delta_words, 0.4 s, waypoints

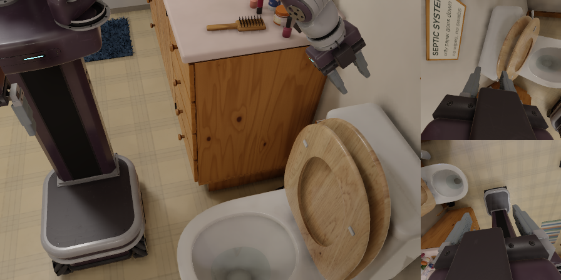R -357 475 410, 0 100 0, -97 0 -24, 94. L 303 519 598, 59 81 -1, -77 56 -31, 45. Camera 1604, 0 77 64, 100 -1 0

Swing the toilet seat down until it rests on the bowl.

R down 103 away 1 tipaway 0 L down 103
